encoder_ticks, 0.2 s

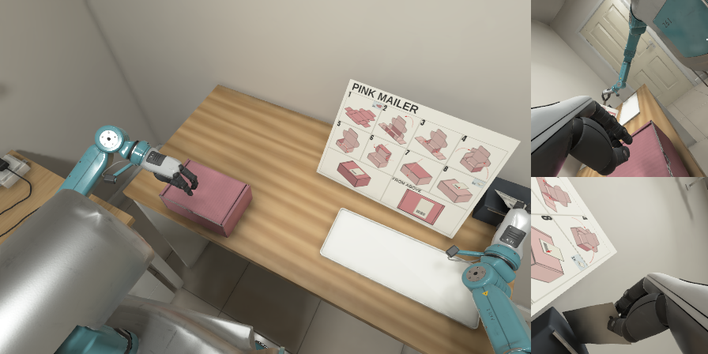R joints 44 78 -66 78 -56 -47 140, 573 -663 142, 72 -49 -49, 49 -14 86, 0, tips 16 42 123, 21 55 125, 4 53 125. L joints 47 38 -27 95 107 -83 -60, 467 144 143, -4 -44 -90, 7 90 -44, 0, tips 11 -37 121, 23 -51 126, 3 -51 126. Torso joints 264. Base. Camera 89 -201 873, 52 18 -83, 24 -97 -6
2552,2935,1299,2932,1415,1516,3636,0,16,42,123,21,55,125,4,53,125,2583,2481,1746,3126,3266,1107,1365,0,11,-37,121,23,-51,126,3,-51,126,264,0,0,2048

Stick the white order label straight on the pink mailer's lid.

2537,3003,1303,3023,1458,1495,3613,0,16,48,121,21,51,123,4,50,124,2583,2481,1746,3127,3266,1107,1366,2,12,-34,123,22,-51,126,3,-52,126,264,0,0,2048
